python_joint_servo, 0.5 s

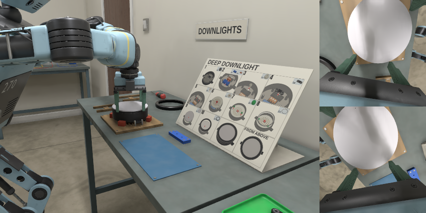R joints 128 20 -101 89 -83 82 158, 536 -68 82, 1 0 -100, 100 1 1, 89. L joints 140 17 -118 90 -70 69 155, 536 72 82, 1 0 -100, -100 0 -1, 90. Torso joints 361. Base. Camera 512 -928 335, 15 95 -28, 99 -16 1
right.servo_j([2.233, 0.350, -1.761, 1.558, -1.449, 1.431, 2.749])
right.gripper.move(0.089)
left.servo_j([2.444, 0.293, -2.057, 1.567, -1.225, 1.211, 2.699])
left.gripper.move(0.090)
torso.move(0.361)
base.move(0.000, 0.000, 0.000)

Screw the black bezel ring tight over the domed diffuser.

right.servo_j([2.268, 0.355, -1.733, 1.557, -1.416, 1.467, 2.743])
right.gripper.move(0.090)
left.servo_j([2.482, 0.302, -2.028, 1.565, -1.191, 1.258, 2.680])
